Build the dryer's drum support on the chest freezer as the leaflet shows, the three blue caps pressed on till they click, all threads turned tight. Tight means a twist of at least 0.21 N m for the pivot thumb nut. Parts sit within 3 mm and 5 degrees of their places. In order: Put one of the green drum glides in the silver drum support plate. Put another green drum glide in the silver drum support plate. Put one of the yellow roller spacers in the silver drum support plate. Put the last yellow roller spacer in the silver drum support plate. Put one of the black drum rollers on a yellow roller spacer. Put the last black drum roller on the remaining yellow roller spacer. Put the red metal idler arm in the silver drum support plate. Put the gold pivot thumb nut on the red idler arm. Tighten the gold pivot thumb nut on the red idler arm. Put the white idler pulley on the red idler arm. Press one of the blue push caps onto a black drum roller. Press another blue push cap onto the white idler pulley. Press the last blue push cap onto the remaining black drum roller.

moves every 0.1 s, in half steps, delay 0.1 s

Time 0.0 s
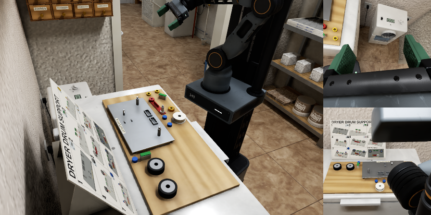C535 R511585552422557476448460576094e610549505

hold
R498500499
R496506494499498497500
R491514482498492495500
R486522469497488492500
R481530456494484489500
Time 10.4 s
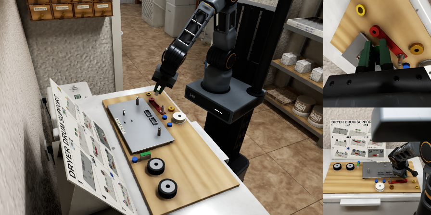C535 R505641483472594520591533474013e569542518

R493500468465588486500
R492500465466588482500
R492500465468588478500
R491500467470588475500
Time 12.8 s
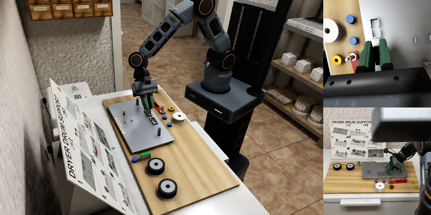C535 R498645454526579444410499457013e544554511

R500508500
hold
hold
hold
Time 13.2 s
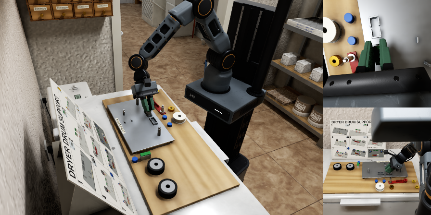C535 R498647454526579444410500457013e543554511

R500506500
R500510500500500500512
R500508500
hold
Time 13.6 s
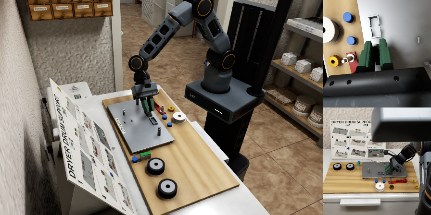C535 R498649454526579444410500457013e542555510

hold
hold
hold
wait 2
R500484500500494504500
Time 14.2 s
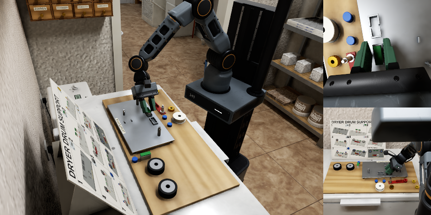C535 R498649454526579444410500457025e542555510

R499468497500484513500
R498462490501468527500
R498468481501452540497
R498476472504436548500
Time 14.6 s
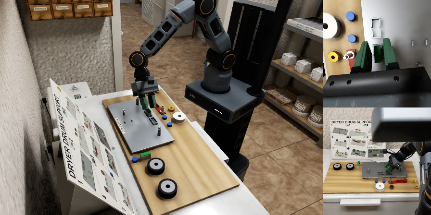C535 R498644453525581447416491446025e545553511

R499482464506424554500
R498486462508418554500
R498490462509414555500
R497492463511412552500
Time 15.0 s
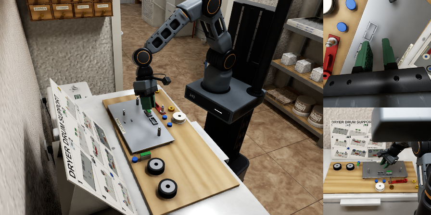C535 R497639446516591462464469412022e549552507

R496494463512412550500
R496496463515412549500
R497498463518410546500
R496498463521410545500
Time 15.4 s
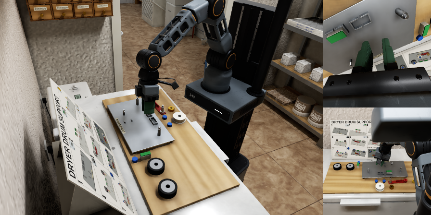C535 R496638438499597477537479410022e552553502

R496498463522410543500
R497498463524410542500
R497498463527412541500
R496498463530412540500
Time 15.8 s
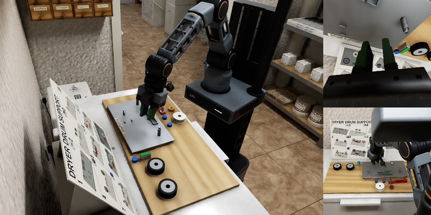C535 R495637430479597486588512454022e555554496

R495498460532412539500
R495498460535412539500
R497498459538412538500
R497498459539414538500
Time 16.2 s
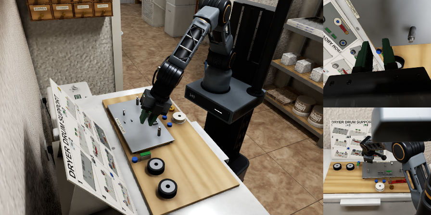C535 R494637421459590489588543522022e557556491

R496500456541416539500
R496500452543416540500
R496500452546420539500
R499502451546424539500
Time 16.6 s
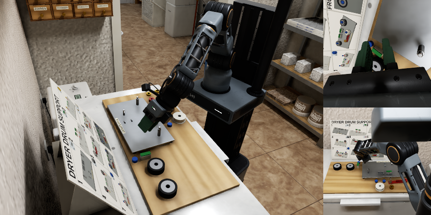C535 R493637412442580484540545580022e559559486

R500504453542430537500
R499504455537440533500
R498508462531452528500
R499512469524464520500
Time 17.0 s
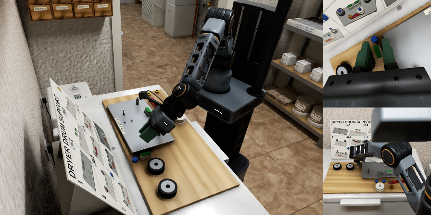C535 R493637402432569476484518597022e559563481

R500514480517474515500
R500510491510486507500
hold
hold
